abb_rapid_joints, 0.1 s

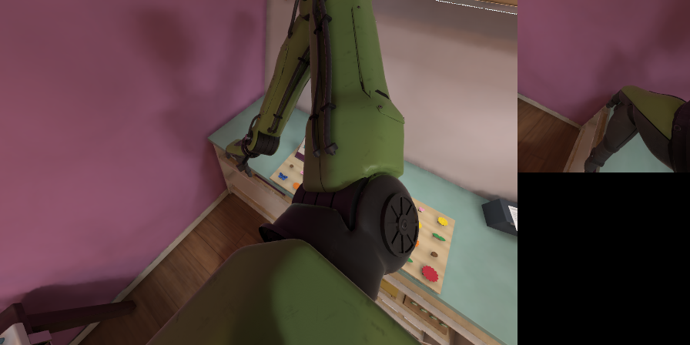R joints -53 134 137 -47 134, 406 -264 231, 0 0 -100, 100 0 0, 72, tips 15 -12 123, 15 106 124, 6 44 74, -10 40 66. Torso joints 814. Base. Head -46 57. Camera 97 -50 756, 37 -39 -84, -72 -69 0
MoveAbsJ [-53.0,134.2,137.1,-47.1,134.2], vmax, fine, tool0;
g_MoveTo 71.8;
Set_thumb [15.1,-12.3,123.0];
Set_index [15.4,105.5,123.8];
Set_middle [5.7,43.6,74.1];
Set_ring [-10.0,40.3,66.2];
Set_torso [814.5];
Set_base [0.0,0.0,0.0];
Set_head [-46.3,57.5];

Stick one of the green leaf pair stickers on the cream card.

MoveAbsJ [-52.8,133.4,137.3,-47.2,133.4], vmax, fine, tool0;
g_MoveTo 71.7;
Set_thumb [14.9,-12.0,123.1];
Set_index [15.7,105.6,124.2];
Set_middle [5.7,43.6,74.0];
Set_ring [-10.1,40.2,66.6];
Set_base [0.3,0.0,-4.4];
